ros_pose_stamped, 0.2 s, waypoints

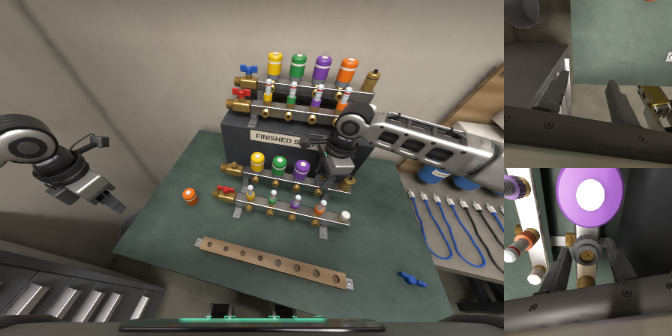R 424 -217 915, 1 0 -100, 100 2 1, 47. L 318 352 953, 0 0 -100, -42 -91 0, 51. Base. Head 0 50. Camera 117 0 1331, 64 0 -77, 0 -100 0
right_pose: {position: {x: 0.4242, y: -0.2166, z: 0.9145}, orientation: {x: 0.701, y: 0.713, z: 0.003, w: 0.002}}
right_gripper: {position: 0.0467}
left_pose: {position: {x: 0.3182, y: 0.3520, z: 0.9528}, orientation: {x: 0.976, y: -0.216, z: 0.000, w: 0.001}}
left_gripper: {position: 0.0510}
base: {forward: 0.0000, left: 0.0000, turn_left: 0.000}
head: {pan: 0.000, tilt: 0.874}

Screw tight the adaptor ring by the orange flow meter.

right_pose: {position: {x: 0.4241, y: -0.2165, z: 0.9143}, orientation: {x: 0.564, y: 0.826, z: 0.000, w: 0.004}}
right_gripper: {position: 0.0067}
left_pose: {position: {x: 0.3182, y: 0.3521, z: 0.9527}, orientation: {x: 0.976, y: -0.216, z: 0.000, w: 0.001}}
head: {pan: -0.001, tilt: 0.871}
